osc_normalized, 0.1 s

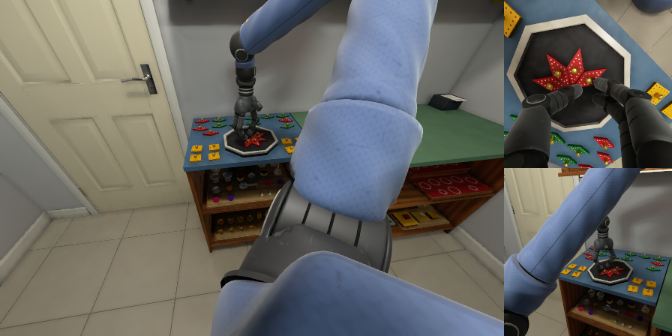R 455 -766 848, 1 0 -100, 36 93 1, 18, tips 0 -21 176, 15 20 178, -15 19 178. Base. Head -64 39. Camera 90 -84 1271, 34 -69 -63, -90 -44 0

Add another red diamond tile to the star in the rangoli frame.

[0.086, -0.003, 0.003, -0.001, 0.000, -0.030, 0.76, 0.000, 0.000, 0.000, 0.000, 0.000, 0.000, 0.000, 0.000, 0.000, 0.000, 0.000, 0.000, 0.000, 0.000]
